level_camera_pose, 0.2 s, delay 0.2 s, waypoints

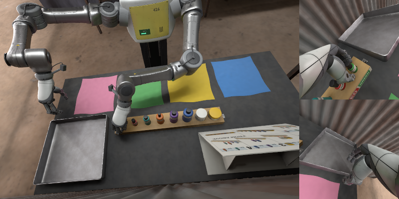R -508 587 335, 0 100 0, -19 0 -98, 59, tips 12 13 134, 25 88 135, 7 89 135, -11 44 71. L -228 703 261, -6 100 3, 35 0 93, 40, tips 14 -23 134, 26 -79 135, 6 -78 135, -11 -43 69. Base. Camera 759, -11 86 49, 99 12 0
R373647334500600500481500402059t500500500i500500500m500500500r500500500 L443676315494600503535500593040t500500500i500500500m500500500r500500500 B500500500

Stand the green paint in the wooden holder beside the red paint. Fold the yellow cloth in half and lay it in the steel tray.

R373647334500600500482500402058i500499500 L443675315494600503536500593040i500499500r500500503 B500501500
